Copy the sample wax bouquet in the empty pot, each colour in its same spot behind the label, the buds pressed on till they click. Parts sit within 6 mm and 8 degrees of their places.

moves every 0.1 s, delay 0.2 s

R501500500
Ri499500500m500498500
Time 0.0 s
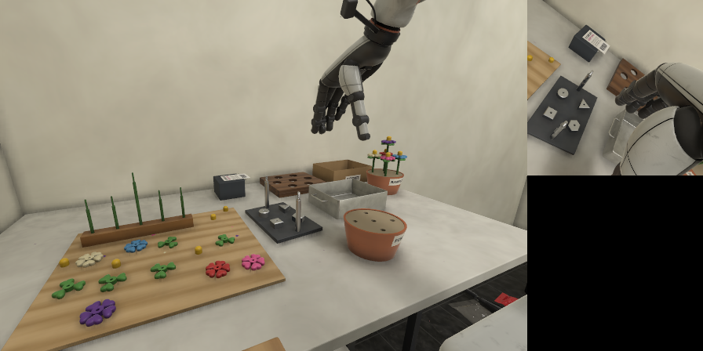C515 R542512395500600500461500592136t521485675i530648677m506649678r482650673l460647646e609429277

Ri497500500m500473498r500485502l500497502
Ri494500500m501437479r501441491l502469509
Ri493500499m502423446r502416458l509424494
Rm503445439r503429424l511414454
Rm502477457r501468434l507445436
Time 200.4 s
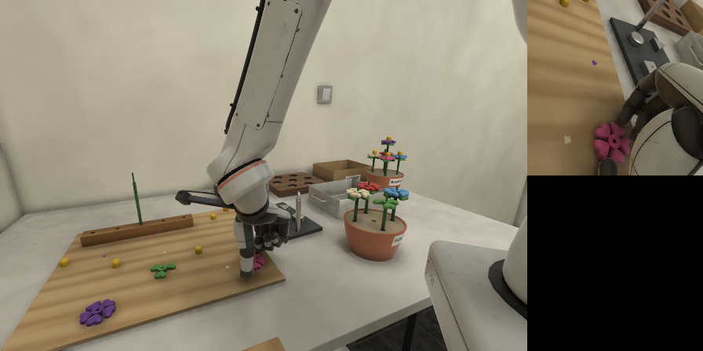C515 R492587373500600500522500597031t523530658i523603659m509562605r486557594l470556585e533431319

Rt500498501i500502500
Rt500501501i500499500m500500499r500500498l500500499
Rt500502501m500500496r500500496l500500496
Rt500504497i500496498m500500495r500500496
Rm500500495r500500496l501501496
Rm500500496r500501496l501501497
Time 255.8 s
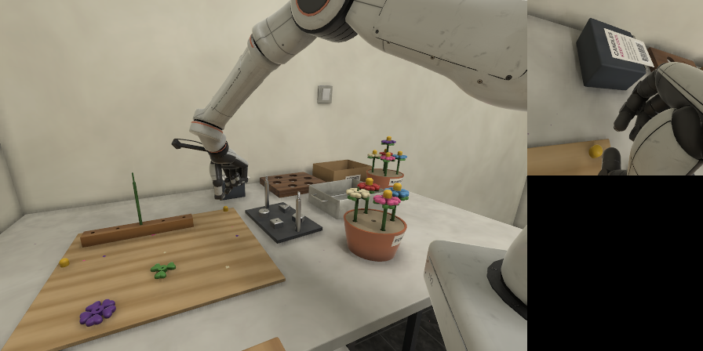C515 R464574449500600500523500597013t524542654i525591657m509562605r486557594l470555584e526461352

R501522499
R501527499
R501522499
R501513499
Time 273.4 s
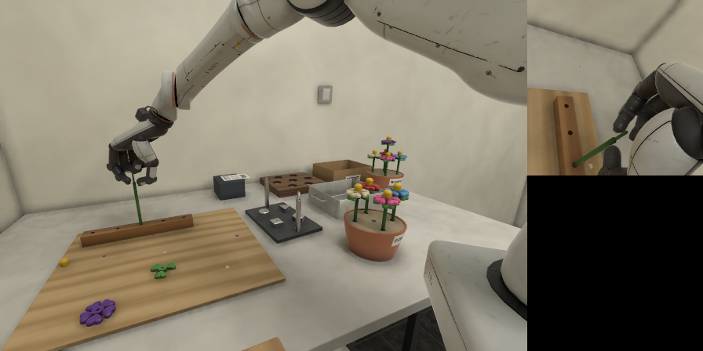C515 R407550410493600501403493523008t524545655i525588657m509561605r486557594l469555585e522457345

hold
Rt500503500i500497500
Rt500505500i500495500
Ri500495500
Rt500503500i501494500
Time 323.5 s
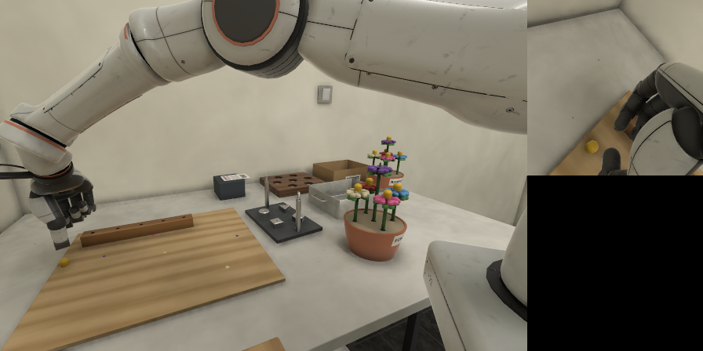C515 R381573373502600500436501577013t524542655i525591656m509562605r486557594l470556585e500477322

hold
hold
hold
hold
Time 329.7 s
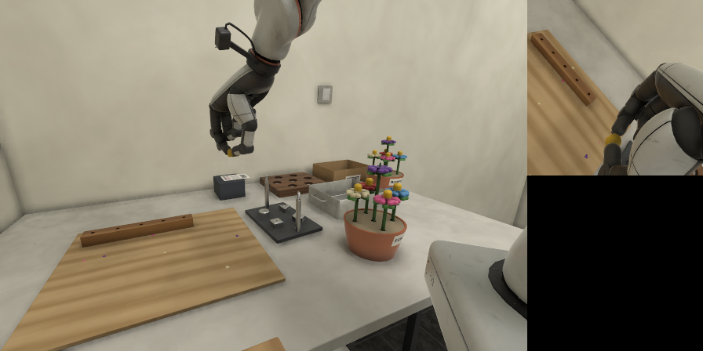C515 R484525384499600501433499574004t525548654i526582657m509564592r486560582l469558574e578414300

R555499505
R555499505
R555500505
R554500505499499498500
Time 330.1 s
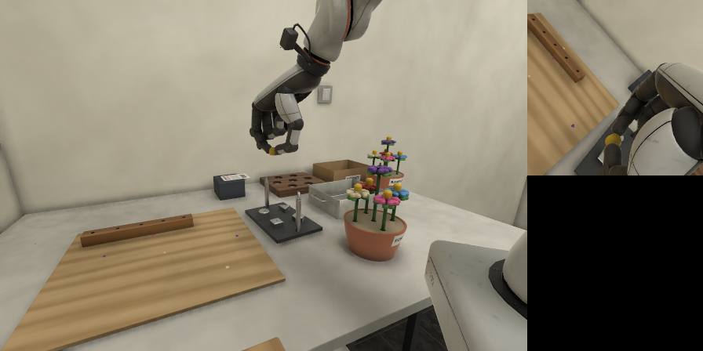C515 R507525386498600500432499573004t525548654i526582657m509564592r486560582l469558574e586414289

R554500505
R554500506
R555501505
R554500506
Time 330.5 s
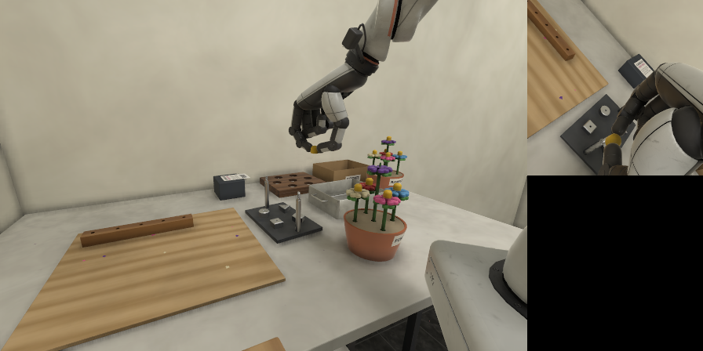C515 R531524389498600500431499573004t525548654i526582657m509564592r486560582l469558574e587416280

R553500505
R550500505499499498500
R544500505
R533500504
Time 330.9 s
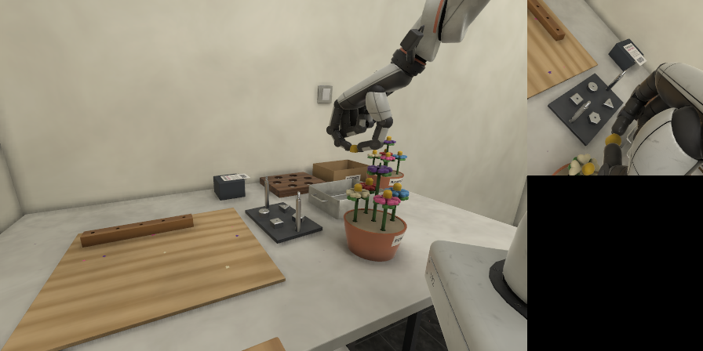C515 R555524391498600501431498573004t525548654i526582657m509564592r486560582l469558574e581416278

R520500503
R509499502
R503499501
hold
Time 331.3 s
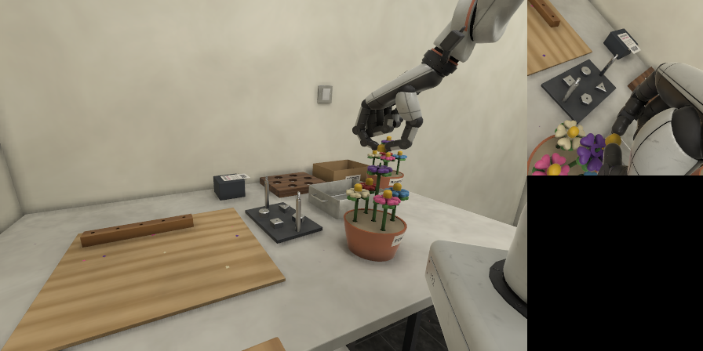C515 R569525393499600500431499572004t525548654i526582657m509564592r486560582l469558574e578415282

hold
hold
hold
R499500500
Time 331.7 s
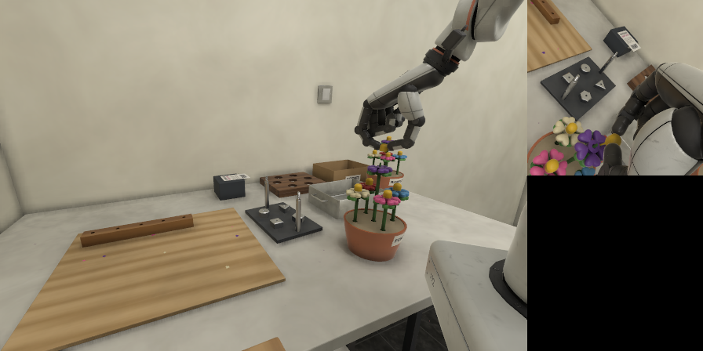C515 R570524393500600500431500572004t525548654i526582657m509564592r486560582l469558574e578415282

R498500500
hold
hold
hold
R498505498
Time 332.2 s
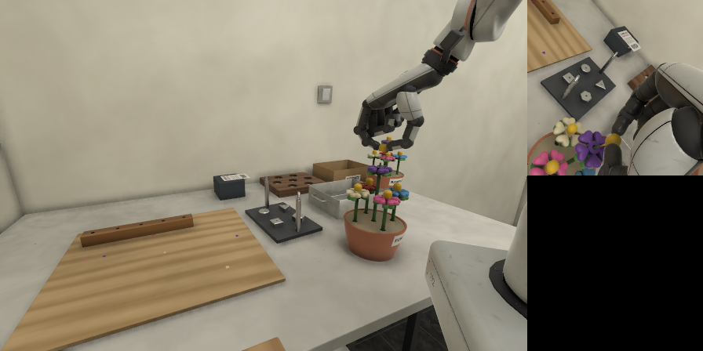C515 R569525393500600500431500572004t525548654i526582657m509564592r486560582l469558574e579415282

R496511496
R497514497
R499514499
R499512500
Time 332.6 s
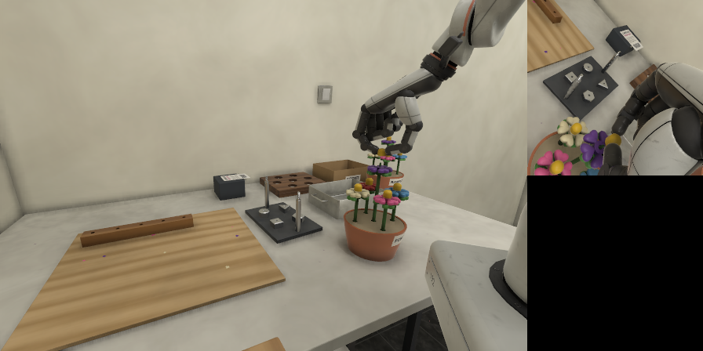C515 R568528392500600500431500572004t525548654i526582657m509564592r486560582l469558574e579415283

R499508500
R500504499
hold
hold
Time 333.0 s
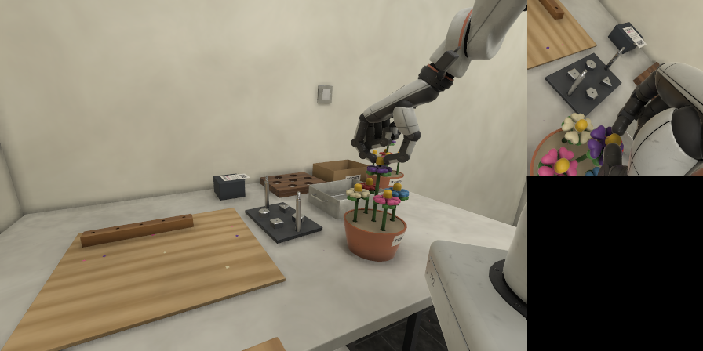C515 R568532392500600500431500572004t525548654i526582657m509564592r486560582l469558574e579415286

hold
R500501500500500498500t501505498i501495498
R499503500500500497500t501509497i502492496m500499501l501500501
R499505500500500498500t501512495i502489494m500500499l501500500
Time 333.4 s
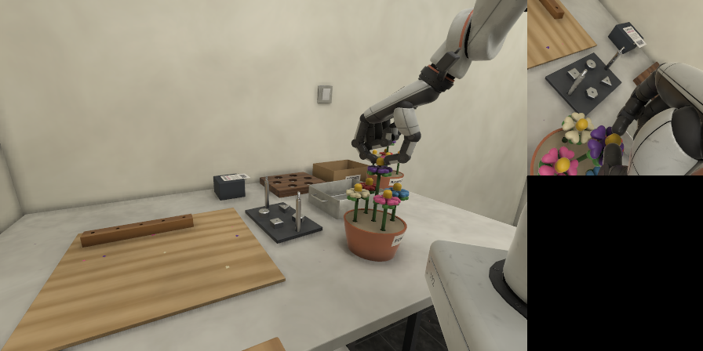C515 R568533392500600500431500572004t525548654i526582657m509564592r486560582l469558574e579415286

R500507500500500498500r499501499l500501499
R500508500t501512495i502489495m500501498r499501498
R499509499m500500498
R499508499497500496500
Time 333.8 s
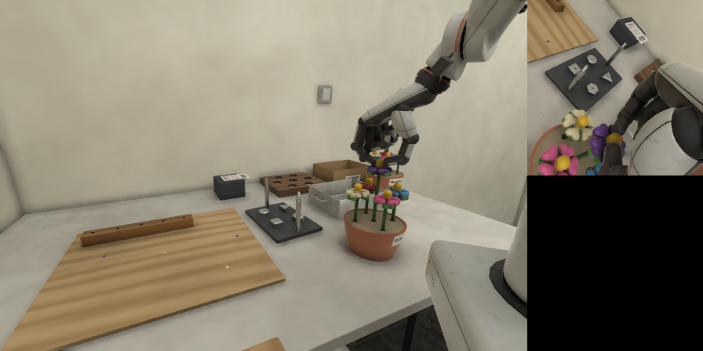C515 R568534392504600500431503572002t524549653i526582655m509564591r486560581l469559573e580414286

R499507499495500492500
R499502499497500495500
R500498499500499500500
R501494499501500502500
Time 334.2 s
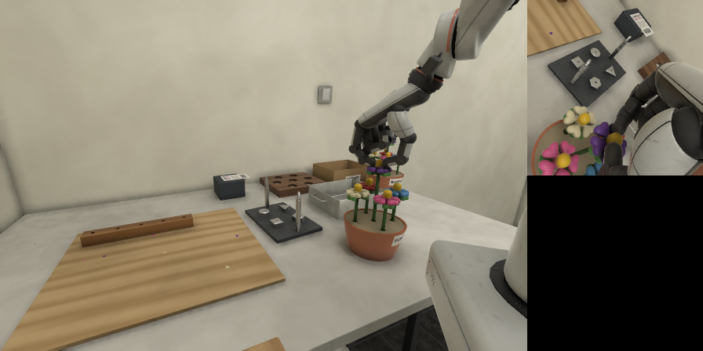C515 R568535392510599496431510572003t524549653i526582655m509564589r485561580l469559573e580414287

R501492499500500501500
R500494499
hold
hold
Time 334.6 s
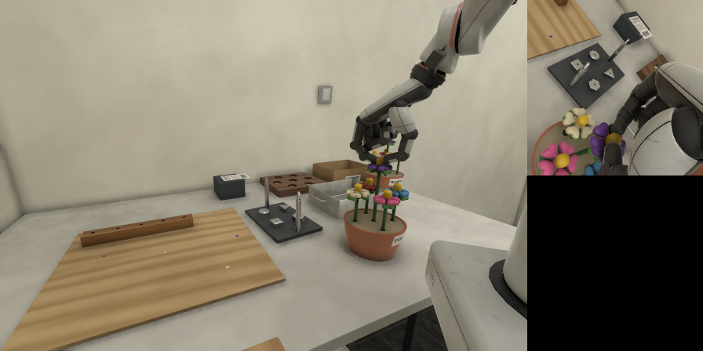C515 R569532392508600497431508572002t525549654i526582656m509564589r485561580l469559573e580415285

R500503500500498500500
R499506500500497500500t501509497i501491496
Rt500503499i500497499
R500501500500499500500t500499500i500501500
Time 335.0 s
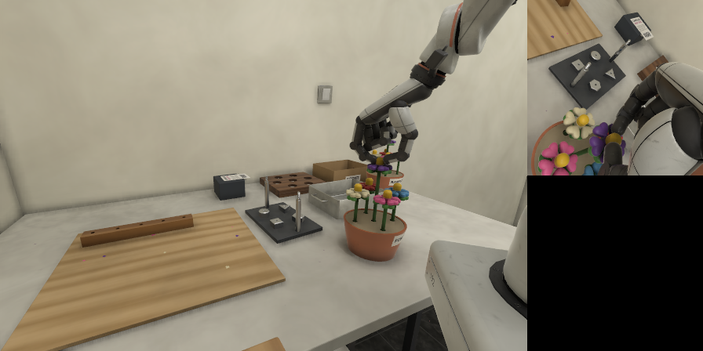C515 R568533392508600497429508570002t525549654i526582656m509564589r485561580l469559573e580414286

Rt500499500
Rt500498499i500502499
Rt500498500i500502500
Rt500497500i500503500
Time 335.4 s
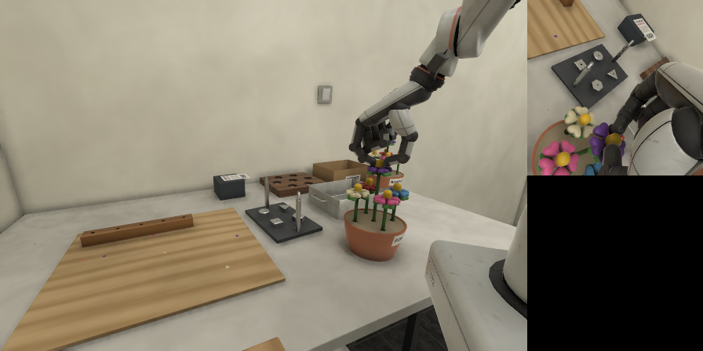C515 R569534392508600497429508570005t524547655i526584657m509564589r485561580l469559573e580414287

Rt500498500i500503500m500500502r500499501l500499501
Rt500499500i499502500m500499508r500499502l501497504
Rt500501500m500497510r500497509l502496505
Rm500498511l501498507
Rm499500508r500499504
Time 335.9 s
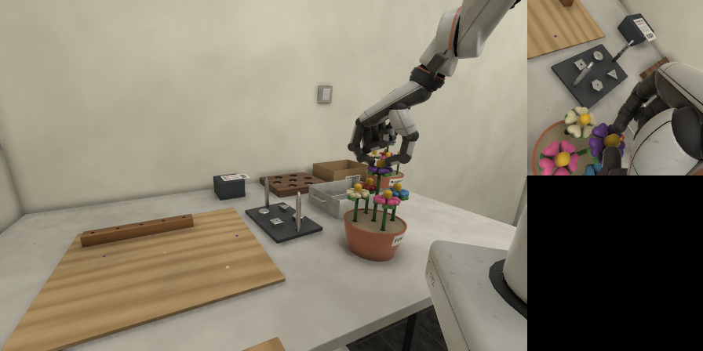C515 R569534392508600497429508570009t524544654i526587656m509563592r485560581l468558574e580414287

Rr500500503l501499504
Rm500501503r500500503l501500502
Rl501500503
R500499500r500500503
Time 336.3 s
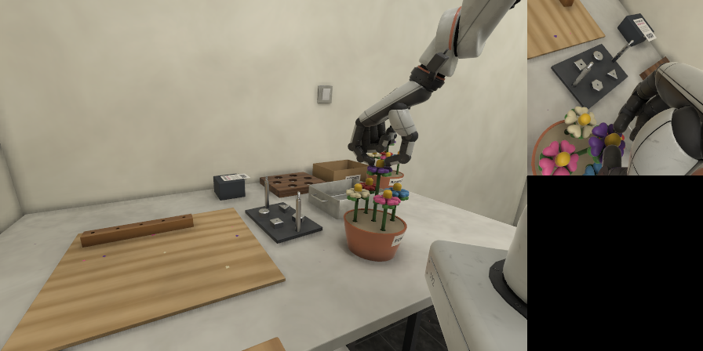C515 R569534392508600497429508570008t524545654i525588657m509561604r486558589l469556581e580414287

R500494500
R500487500
R500477500r500500501
R500470499t500497500i500503500
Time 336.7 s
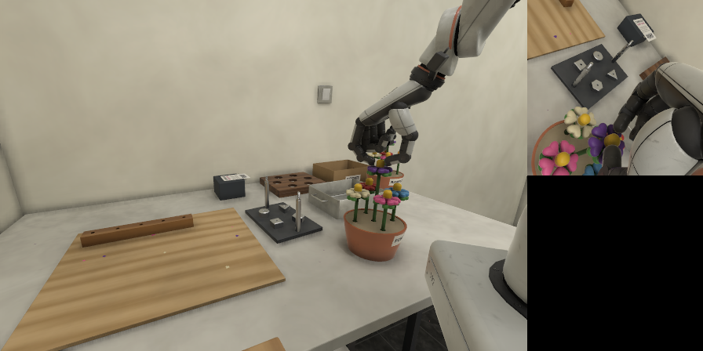C515 R569533392508600497429508570008t524545654i525588657m509562605r486557593l470555584e580414286

R505466496t500491500i499508500
R511468491499500500500t499488502i498511500
R522475482t499491501
R531482474t499496500
